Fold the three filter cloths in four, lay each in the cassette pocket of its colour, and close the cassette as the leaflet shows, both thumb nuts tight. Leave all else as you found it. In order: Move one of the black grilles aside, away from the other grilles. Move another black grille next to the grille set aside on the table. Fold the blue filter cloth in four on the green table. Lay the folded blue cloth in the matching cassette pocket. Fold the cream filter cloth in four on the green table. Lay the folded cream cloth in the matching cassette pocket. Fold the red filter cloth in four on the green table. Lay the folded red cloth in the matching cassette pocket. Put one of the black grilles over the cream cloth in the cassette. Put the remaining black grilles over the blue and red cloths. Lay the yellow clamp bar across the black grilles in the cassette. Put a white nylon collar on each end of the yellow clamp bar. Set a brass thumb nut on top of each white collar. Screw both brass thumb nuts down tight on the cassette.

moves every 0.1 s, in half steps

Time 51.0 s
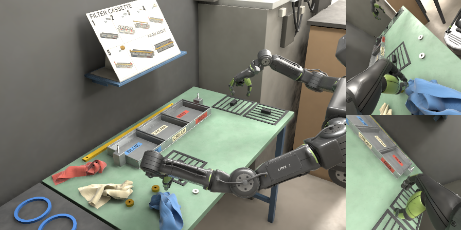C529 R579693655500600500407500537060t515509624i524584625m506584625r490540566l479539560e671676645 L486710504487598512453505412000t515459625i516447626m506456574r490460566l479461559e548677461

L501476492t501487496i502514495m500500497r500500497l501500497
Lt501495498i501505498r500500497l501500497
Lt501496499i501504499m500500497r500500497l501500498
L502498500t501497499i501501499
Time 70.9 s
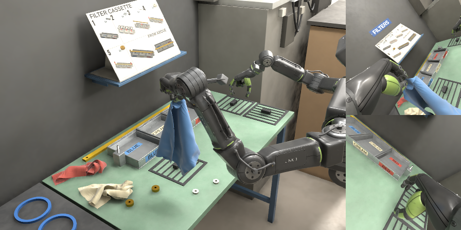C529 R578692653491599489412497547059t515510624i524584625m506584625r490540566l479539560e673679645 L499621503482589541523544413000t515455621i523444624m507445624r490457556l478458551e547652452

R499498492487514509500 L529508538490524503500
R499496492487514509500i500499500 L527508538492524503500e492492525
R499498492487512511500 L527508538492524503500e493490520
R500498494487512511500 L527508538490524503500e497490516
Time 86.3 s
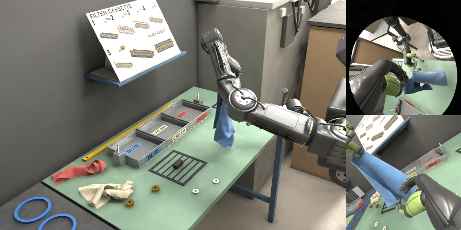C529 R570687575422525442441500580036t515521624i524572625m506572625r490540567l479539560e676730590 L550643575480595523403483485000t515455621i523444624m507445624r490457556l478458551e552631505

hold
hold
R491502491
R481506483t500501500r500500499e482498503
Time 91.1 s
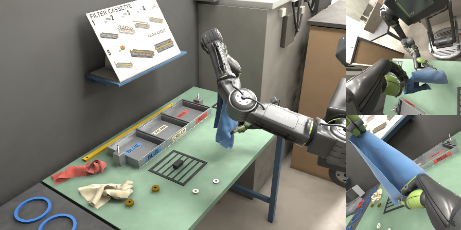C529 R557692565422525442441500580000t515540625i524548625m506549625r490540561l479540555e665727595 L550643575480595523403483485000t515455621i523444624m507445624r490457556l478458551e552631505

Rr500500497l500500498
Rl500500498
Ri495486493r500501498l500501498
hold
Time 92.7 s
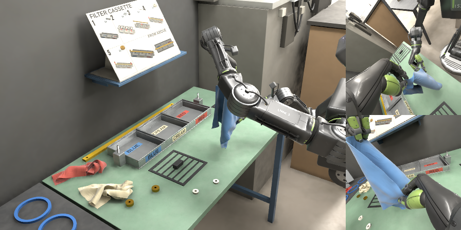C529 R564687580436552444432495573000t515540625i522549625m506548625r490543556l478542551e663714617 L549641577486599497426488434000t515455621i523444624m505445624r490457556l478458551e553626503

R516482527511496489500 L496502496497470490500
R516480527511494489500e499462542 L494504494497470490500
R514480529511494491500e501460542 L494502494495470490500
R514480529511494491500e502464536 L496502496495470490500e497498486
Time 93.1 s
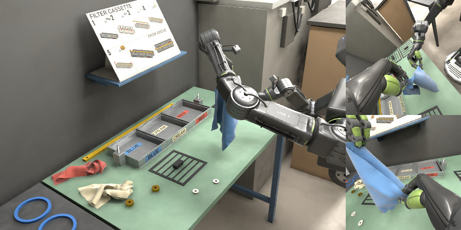C529 R568684587442561446429494570000t515540625i522549625m506548625r490543556l478542551e663707626 L547642577495600492443490419000t515454621i523444624m505445624r490457556l478458551e552627501

R516480529511496489500 L498502496497470490500
R516480529511496489500 L496502496497470492500
R516482529511494491500 L494504494497470492500
R514480529511494491500 L494502494497470490500
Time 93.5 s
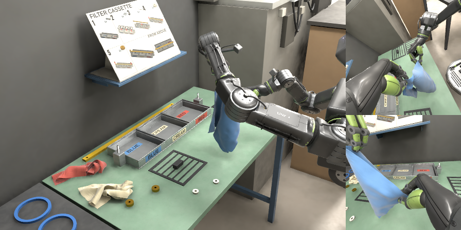C529 R571681594449569449426494567000t515540625i522549625m506548625r490543556l478542551e664700632 L546643576504599489462492408000t515454621i523444624m505445624r490457556l478458551e551627497

R514478527511494491500 L496504496497470490500
R512474525511494491500 L500508498499470490500
R510472523511496489500 L500510498501470490500
R509472521511496489500 L500512498503470492500
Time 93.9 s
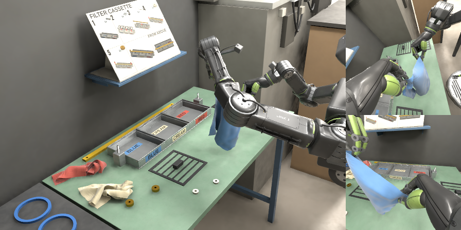C529 R574676600456577454423494564000t515540625i522549625m506548625r490543556l478542551e663692637 L546645576515599491483493402000t515454621i523444624m505445624r490457556l478458551e549629493

R509472521511494491500 L502512498503470492500t503482492
R510472523511494491500 L502512498503472490500
R510472523511496491500 L502510498503472490500
R510472523511496491500 L502512498501470490500i498513495m500511494
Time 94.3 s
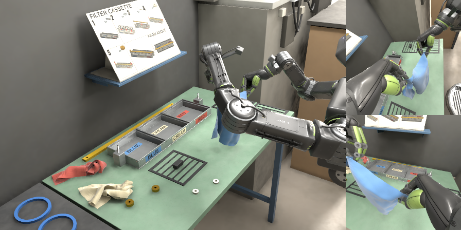C529 R576670605463583459420494560000t515540625i522549625m506548625r490543556l478542551e662685640 L547648577523597497505496400000t515453621i523443625m505445624r490457556l478458551e547631487

R508472524511494489500 L502512498501470490500
R510472523511494489500 L500510498503470490500
R507474520511496491500 L502510500503470492500t503482491m501511494
R505476518511496491500 L504510502505470492500
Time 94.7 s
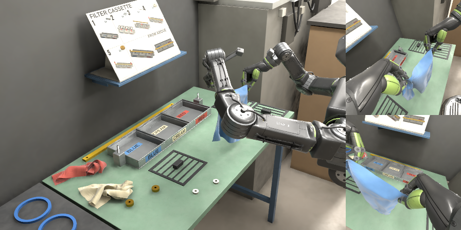C529 R578665611471589465418495557000t515540625i522549625m506548625r490543556l478542551e659678642 L547651577530595505527496404000t515454621i524444625m505445624r490457556l478458551e546633482

R505476516511494491500 L508508505508472493500
R505476514511494491500 L508506505508472493500
R503478514511496491500 L508506505507470491500e501494482
R503478512511496489500e490464507 L506506506507470491500
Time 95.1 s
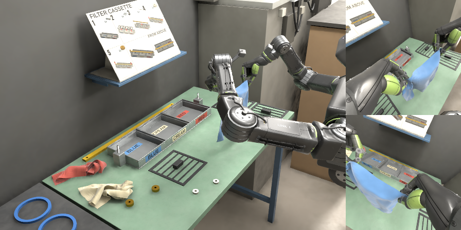C529 R579661615479593471415497553000t515540625i522549625m506548625r490543556l478542551e657672643 L548653580534593517547499412000t515454621i524444625m506446624r490457556l478458551e546633477

R505476512511494489500e497458508 L508506505508470493500
R505476514511494491500e501460508 L508508505508470493500
R505478516511496491500e496464504 L509508507508472493500
R503478516511496491500e494466502 L509508507506472494500
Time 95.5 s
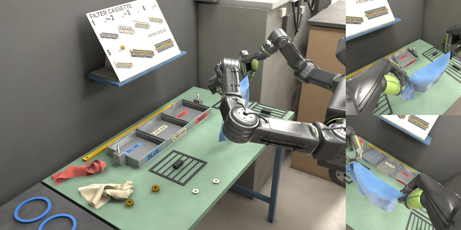C529 R580657618487597479413499550000t515540625i522549625m506548625r490543556l478542551e656663645 L550655582533590529565501424000t516454621i524444625m506446624r490457556l478458551e546632474

R503480510510496493500e496470502 L506504506506476494500
hold
hold
hold
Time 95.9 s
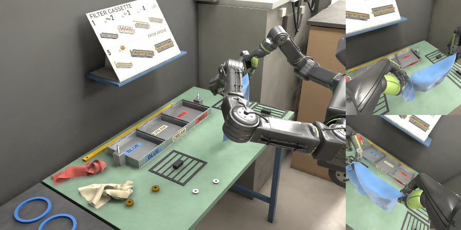C529 R580655620489598482412500548000t515540625i522549625m506548625r490543556l478542551e656659645 L550656583533588534571501430000t516454621i524444625m506446624r490457556l478458551e546631474

L502498498
L502498498500498500500
hold
L502498498500500500500
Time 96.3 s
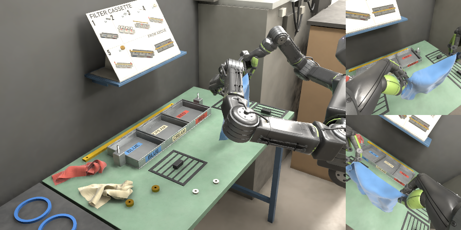C529 R580655620489598482412499548000t515540625i522549625m506548625r490543556l478542551e656659645 L550656583533588534571500430000t516454621i524444625m506446624r490457556l478458551e547631474

hold
hold
hold
hold
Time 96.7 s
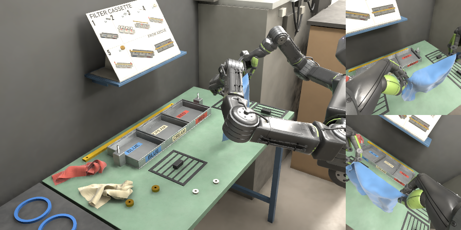C529 R580655620489598482412499548000t515540625i522549625m506548625r490543556l478542551e656659645 L550656583533588534571500430000t516454621i524444625m506446624r490457556l478458551e546631474

hold
hold
hold
hold
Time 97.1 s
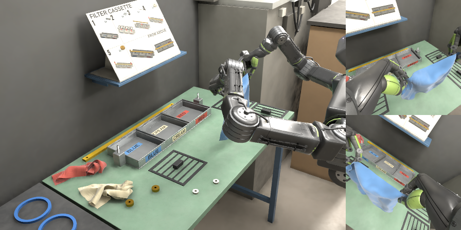C529 R580655620489598482412499548000t515540625i522549625m506548625r490543556l478542551e656659645 L550656583533588534571500430000t516454621i524444625m506446624r490457556l478458551e547631474

hold
R511504491e514496505 L513506489
R523512484e529488508 L523512480
R529514480 L526514476
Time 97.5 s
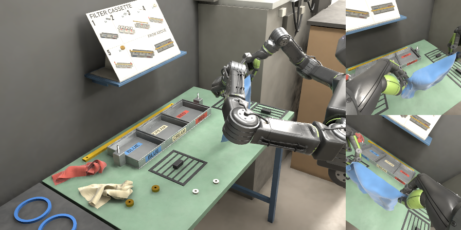C529 R583657618489598482413499548000t515540625i522549625m506548625r490543556l478542551e659658646 L553658580533588534571501430000t516454621i524444625m506446624r490457556l478458551e546632472

R529514478 L527514478
R527516480 L527518478
R527516482 L527516480
R527516480 L527514480
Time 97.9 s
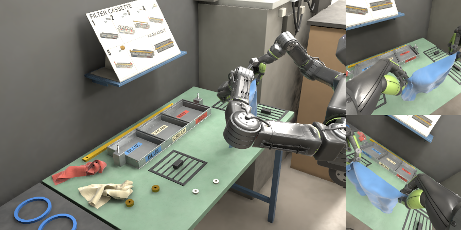C529 R589661614489598482413499548000t515540625i522549625m506548625r490543556l478542551e664660647 L559662576533588534571501430000t516454621i524444625m506446624r490457556l478458551e546633468

R525516480 L523514480
R513522491 L511522489
R498528500 L498530500
R490532505500498498500 L492534505
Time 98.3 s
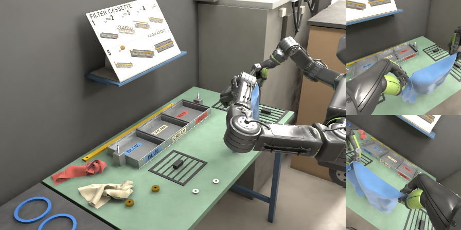C529 R590667612489598482412499548000t515540625i522549625m506548625r490543556l478542551e667663647 L560667575533588534571500430000t516454621i524444625m506446624r490457556l478458551e546635466

R490534507 L490534507
R485534511 L485534509
R479534517 L479534515e497512512
R473536520 L475536518
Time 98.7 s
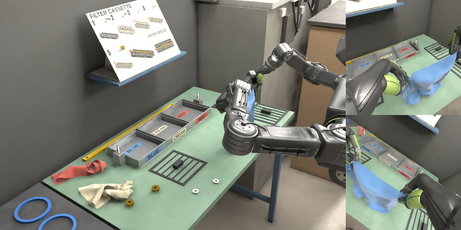C529 R586675616490598481412500548000t515540625i522549625m506548625r490543556l478542551e668667647 L556675578533588534571500430000t516454621i524444625m506446624r490457556l478458551e545639468

R473538518 L473536518
R473536518 L473538518
R473536518 L473536518
R471536522 L471536520
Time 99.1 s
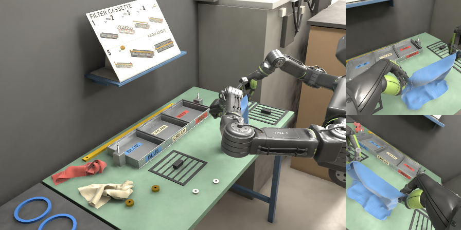C529 R580683620490598481412500548000t515540625i522549625m506548625r490543556l478542551e668671646 L550684583533588534571500430000t516454621i524444625m506446624r490457556l478458551e544643472

R468536524 L467538522
R466538524 L466538524
R464538524 L464538524
R464538526 L464538524
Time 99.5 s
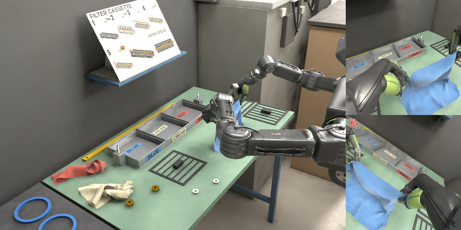C529 R573691625490598481412500548000t515540625i522549625m506548625r490543556l478542551e666675645 L543691588533588534571500430000t516454621i524444625m506446624r490457556l478458551e543648477

R466536524 L466538524
R466536524 L466538524e500520534
R466536524 L466536524e500514534
R466530524 L466528524e502514536
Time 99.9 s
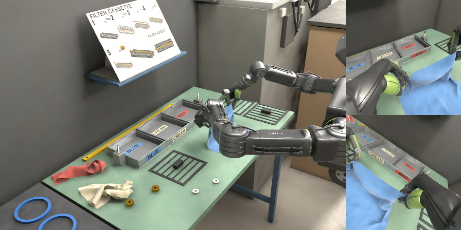C529 R564700632490598481412501548000t515540625i522549625m506548625r490543556l478542551e662678643 L534701595533588534571500430000t516454621i524444625m506446624r490457556l478458551e544653484

R468524524 L467524522e504520532
R468516524 L467518522
R467516522 L467516522500500502500
R467518522 L467520522
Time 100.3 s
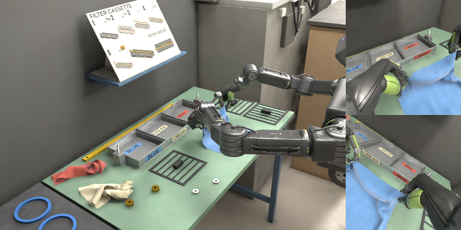C529 R556705638490598481412500548000t515540625i522549625m506548625r490543556l478542551e657680641 L527706600533588533571500430000t516454621i524444625m506446624r490457556l478458551e545657491

R465518522 L465520522
R468518524 L465518522
R469516522 L469516522
R481508511 L483510513
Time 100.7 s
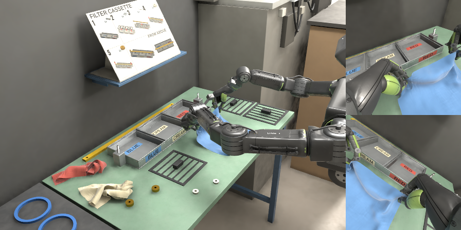C529 R549709643490598481412500548000t515540625i522549625m506548625r490543556l478542551e651681639 L519710605533588533571500430000t516454621i524444625m506446624r490457556l478458551e547662499

hold
hold
hold
R502498498
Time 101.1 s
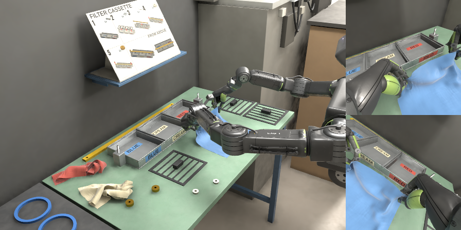C529 R549709643490598481412500548000t515540625i522549625m506548625r490543556l478542551e650681638 L519710605533588533571500430000t516454621i524444625m506446624r490457556l478458551e548662500

hold
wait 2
R513490489 L513490489
R525484480 L525484480
R528480476 L530480476
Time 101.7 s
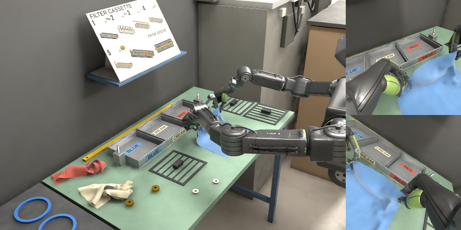C529 R551709642490598481412500548000t515540625i522549625m506548625r490543556l478542551e653681639 L521709604533588534571500430000t516454621i524444625m506446624r490457556l478458551e547661497

R529480478 L530482476e492482472
R529482478 L529482478e494480472
R529486478 L529482478e494482474
R530492476 L532490476
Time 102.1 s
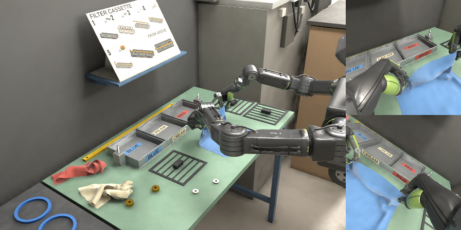C529 R558705637490598481412500548000t515540625i522549625m506548625r490543556l478542551e658681641 L528706599532588534571501430000t516454621i524444625m506446624r490457556l478458551e545656491

R534492474 L534494474
R534496472 L534498472
R534498474 L534498474
R534498474 L534498474
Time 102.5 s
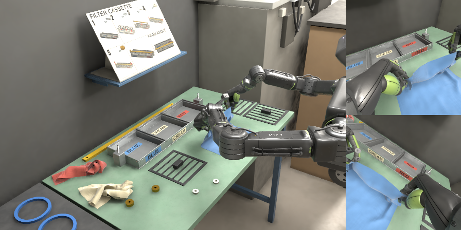C529 R565704631489598481412500548000t515540625i522549625m506548625r490543556l478542551e664681642 L535705594532589534571501430000t516454621i524444625m506446624r490457556l478458551e544655484

R532498476 L532498476
R521498485 L521498485
hold
hold
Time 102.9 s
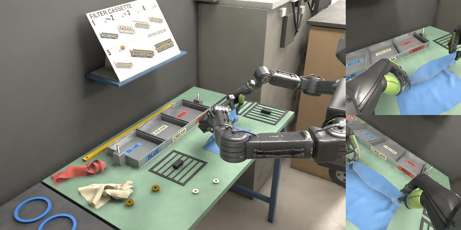C529 R569704628489598481412500548000t515540625i522549625m506548625r490543556l478542551e667682643 L539705591532589534571501430000t516454621i524444625m506446624r490457556l478458551e544655481

L500498498
hold
R502496496502500500500
hold
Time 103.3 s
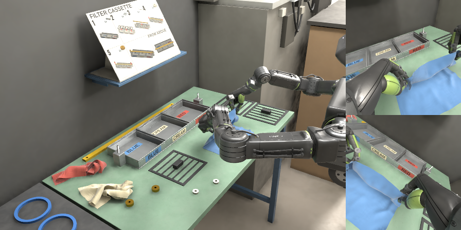C529 R569704628490598482412500548000t515540625i522549625m506548625r490543556l478542551e667682643 L539705591532589533571500430000t516454621i524444625m506446624r490457556l478458551e544655481

R500498498 L502496498
hold
hold
L502498498
hold
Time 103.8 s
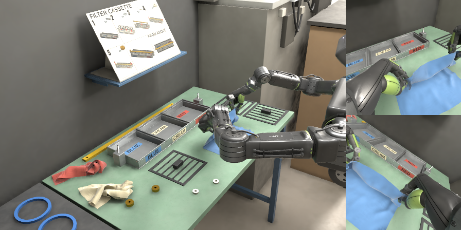C529 R569704628490598482412500548000t515540625i522549625m506548625r490543556l478542551e667682643 L539705591532588533571500430000t516454621i524444625m506446624r490457556l478458551e544655481

R511502491502500504500 L508502493502500502500e500496496
R527510480507500514500 L517510485503500508500
R538514471509500519500 L525514478505500512500
R540516465511500519500 L528514476507500512500
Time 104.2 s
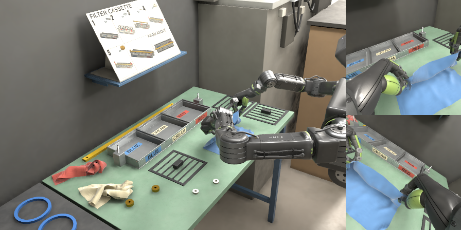C529 R573707625482597486413490548000t515540625i522549625m506548625r490543556l478542551e674684643 L542707588528589535571505430000t516454621i524444625m506446624r490457556l478458551e543655478

R538518465511500519500 L526516476505500512500
R538518467511500521500 L527518478505500512500
R534520472511500521500 L525518480505500510500
R528522474513500519500e546510491 L519518485503498508500
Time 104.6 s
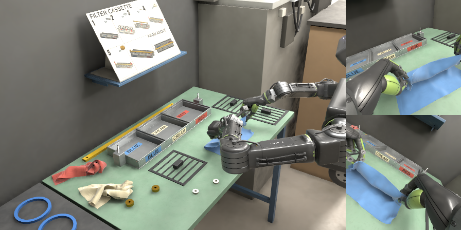C529 R581711619467594494416473547000t515540625i522549625m506548625r490543556l478542551e687687641 L547711584521590539570514430000t516454621i524444625m506446624r490457556l478458551e544661472

R525526478513500517500 L515520487500498506500
R523528478513500519500 L515522487498500504500
R523528478513500519500 L517522487498500504500
R523526480513502519500 L517520487498500506500
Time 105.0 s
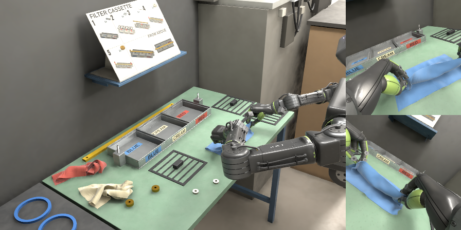C529 R585717614454589504421457543000t515540625i522549625m506548625r490543556l478542551e695691638 L550716581517591538570516431000t516454621i524444625m506446624r490457556l478458551e544665471

R517518485511502515500 L513514491
R507508491 L506506496
hold
hold
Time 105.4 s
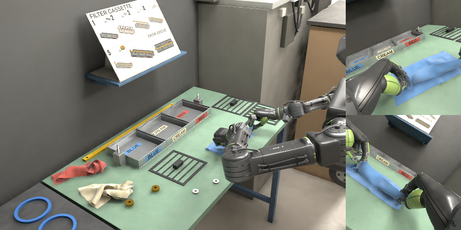C529 R587719613448585508424450542000t515540625i522549625m506548625r490543556l478542551e699694635 L551718580515591538570517431000t516454621i524444625m506446624r490457556l478458551e545667471

hold
hold
hold
R502498498 L502498498
R492488505500498500500 L492490505498504502500
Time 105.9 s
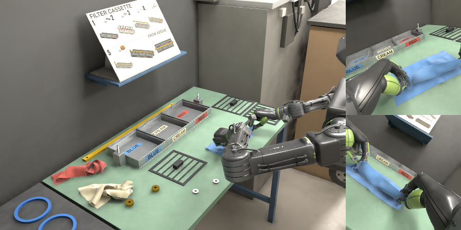C529 R587719613448585508424450542000t515540625i522549625m506548625r490543556l478542551e699694635 L551718580515591538570517430000t516454621i524444625m506446624r490457556l478458551e545667471

R475470518500496500500 L475474516496514506500e493460516
R462454531500494500500 L462460527495520508500e492440527
R458450535500494500500 L458456531495522508500e494436530
R458448533500494500500 L460454531495524508500
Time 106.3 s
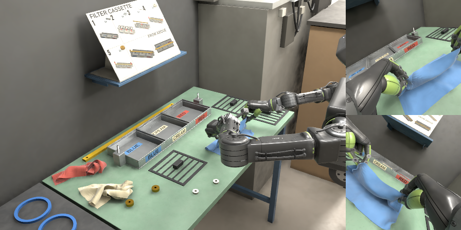C529 R579710620448585506422450539000t515540625i522549625m506548625r490543556l478542551e694689639 L543711586515594532558518420000t515454621i524444625m506446624r490457556l478458551e543656476

R458450531500494500500 L460454529493524509500
R460460531 L460462529495524508500
R464482528500498502500 L464482526497522510500
R466498526 L468500526497522510500
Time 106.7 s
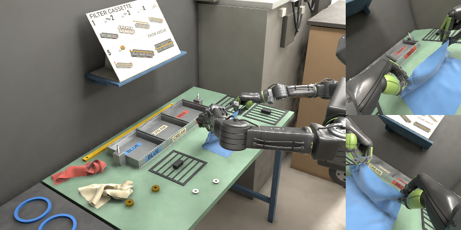C529 R570704627448585504421450537000t515540625i522549625m506548625r490543556l478542551e687686641 L535705593513596525542518411000t515454621i524444625m506446624r490457556l478458551e544647484

R468504524 L470506524497522510500
R468504526 L470506524497520510500
R468506526502500500500 L470506524497520510500
R483504513 L483504513499518510500
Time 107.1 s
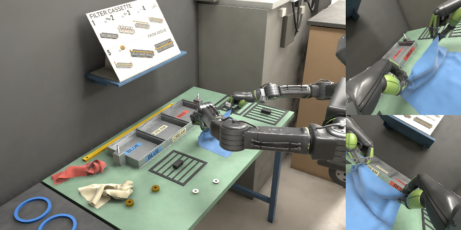C529 R563706633448585505421450536000t515540625i522549625m506548625r490543556l478542551e682687641 L528707598510597521526518405000t515454621i524444625m506446624r490457556l478458551e545652491

R511502489 L509502489503514512500
R534500470 L530498472505508512500
R540500463 L540494465507506510500e495478458
R540502465e526498500 L540496465507506510500
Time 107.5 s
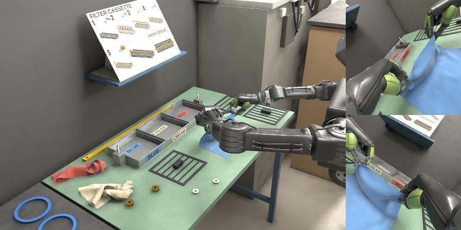C529 R569707627448585505421450536000t515540625i522549625m506548625r490543556l478542551e685689641 L534707593504597524518523404000t515454621i524444625m506446624r490457556l478458551e544651486

R538504467e526494500 L536500468507506508500
R530500474 L528498474504506506500
R515502485 L517502485
R504498496
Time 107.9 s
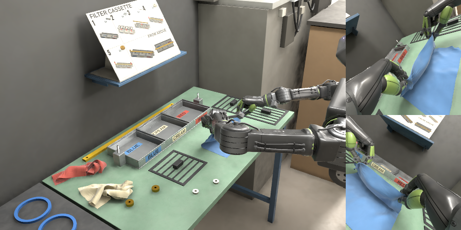C529 R574707623448585505422450536000t515540625i522549625m506548625r490543556l478542551e690688640 L539707589501596526515526405000t515454621i524444625m506446624r490457556l478458551e544648480

hold
hold
hold
R506500496506502506500 L506502494505498514500
